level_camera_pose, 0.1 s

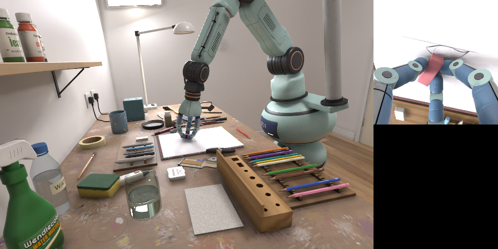R -21 295 795, -20 98 7, -16 3 -99, 15, tips 0 -20 150, 12 7 148, -10 7 148. Base. Camera 328, -2 30 95, 100 7 0
R495574449480598507484503401015t500500500i500500500m500500500 B500500500

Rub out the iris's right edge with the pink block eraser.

R496574449479598507484503401000t500515494i493489495m506489495
